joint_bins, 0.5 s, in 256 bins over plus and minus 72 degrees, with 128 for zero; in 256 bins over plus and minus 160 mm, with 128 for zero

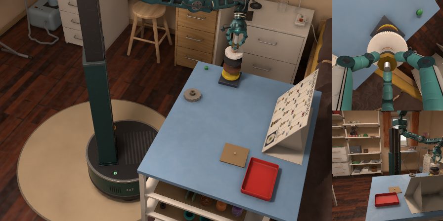R joints -8 63 29 -37 -107 -70, 635 12 248, 0 0 -100, 31 95 0, 34, tips 0 -25 152, 21 12 152, -23 13 153. Torso joints 763. Base. Camera 2 -1736 1545, 10 70 -70, 99 -14 1

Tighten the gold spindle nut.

127 103 182 126 149 56 83 128 123 129 134 132 128 123 131 128 128 128 128 128
